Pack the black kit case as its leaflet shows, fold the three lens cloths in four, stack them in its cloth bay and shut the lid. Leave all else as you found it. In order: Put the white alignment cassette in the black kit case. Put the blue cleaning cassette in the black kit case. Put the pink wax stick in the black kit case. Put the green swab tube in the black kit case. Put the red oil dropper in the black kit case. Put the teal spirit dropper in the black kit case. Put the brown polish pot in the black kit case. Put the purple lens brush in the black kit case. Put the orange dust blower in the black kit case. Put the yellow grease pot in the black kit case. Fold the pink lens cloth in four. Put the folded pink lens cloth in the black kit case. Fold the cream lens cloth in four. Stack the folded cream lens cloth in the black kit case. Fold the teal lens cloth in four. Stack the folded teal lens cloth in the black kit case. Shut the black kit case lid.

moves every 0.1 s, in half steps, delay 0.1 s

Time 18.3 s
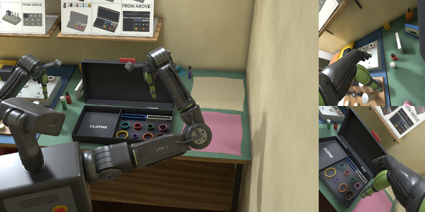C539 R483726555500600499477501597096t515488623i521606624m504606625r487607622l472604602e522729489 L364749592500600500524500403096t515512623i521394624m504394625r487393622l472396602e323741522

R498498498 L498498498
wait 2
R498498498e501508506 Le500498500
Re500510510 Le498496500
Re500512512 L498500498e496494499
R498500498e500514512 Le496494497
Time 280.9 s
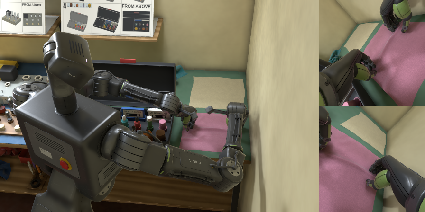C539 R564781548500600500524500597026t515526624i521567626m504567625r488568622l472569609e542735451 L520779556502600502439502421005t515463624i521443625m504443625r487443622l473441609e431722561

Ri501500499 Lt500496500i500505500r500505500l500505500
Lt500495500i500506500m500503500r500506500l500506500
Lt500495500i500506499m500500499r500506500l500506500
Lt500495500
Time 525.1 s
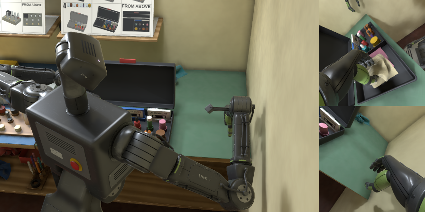C539 R556755524500600500503500600047t514516625i521578626m504578626r487579622l472581610e548739434 L418769562500600500401500513040t515480624i521426625m504426625r487425621l472423610e326699549

L494476497t500504500i500497500m500497500r500497500l500497499
L496466497t500502500
L496460497t500502500r500498500l500498500
L499458496
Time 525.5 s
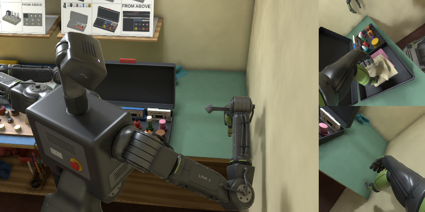C539 R556755524500600500503500600047t514516625i521578626m504578626r487579622l472581610e548739434 L417764562500600500401500513048t515485624i521422625m504421625r487421621l472419609e324698547

L499456496
L501458496
L501462496
L501474496
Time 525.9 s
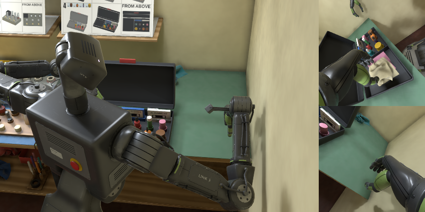C539 R556755524500600500503500600047t514516625i521578626m504578626r487579622l472581610e548739434 L417755562500600500401500513049t515486624i521421625m504421625r487420621l472418609e323697545

L500482498
Le498506500
hold
hold
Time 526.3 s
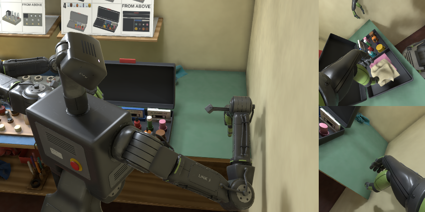C539 R556755524500600500503500600047t514516625i521578626m504578626r487579622l472581610e548740434 L417751561500600500401500513049t515486624i521421625m504421625r487420621l472418609e323697544

hold
L500502498
L500508498t500499500r500501500l500501500
L503518496
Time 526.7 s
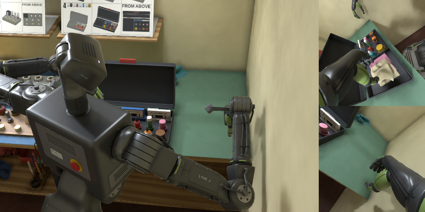C539 R556754524500600500503500600047t514516625i521578626m504578626r487579622l472581610e548740434 L417752561500600500401500513049t515486624i521421625m504421625r487420621l472418609e323698544

L505526497r500502500l500502500
L507532497t501494500i500502500m500502500
L506536499502500498500t500499500i500500501m500501500r500502500
L507538497t500495500i500503500m500502500l500501500
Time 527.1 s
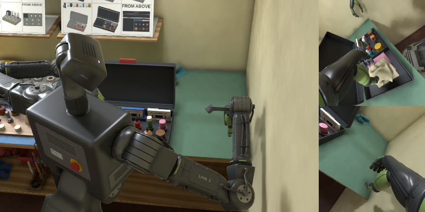C539 R556755524500600500503500600047t514516625i521578626m504578626r487579622l472581610e548740434 L418757561500600500401500513047t515484624i521422625m504421625r487422621l472420609e324698546

L507536497t500501500i500502500
L507534497
L504532499
L502526498
